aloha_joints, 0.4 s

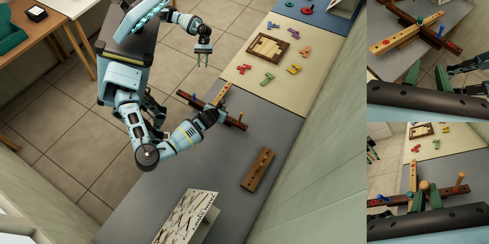R joints 83 68 -74 116 -81 34 -27, 491 -197 211, 40 72 -57, 88 -47 1, 13. L joints 40 57 -34 118 -76 61 -58, 380 162 143, 0 -83 -55, -100 0 0, 34. Torso joints 470. Base. Camera 382 -891 1240, -7 50 -86, 100 8 -4
[0.693, 0.991, -0.594, 2.059, -1.322, 1.067, -1.010, 0.31, 1.444, 1.195, -1.296, 2.032, -1.409, 0.595, -0.467, 0.11, 0.470, 0.000, 0.000, 0.000]

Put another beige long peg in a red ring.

[0.692, 0.991, -0.594, 2.058, -1.322, 1.067, -1.011, 0.31, 1.406, 1.205, -1.282, 2.188, -1.249, 0.692, -0.705, 0.00, 0.470, 0.000, 0.000, 0.000]
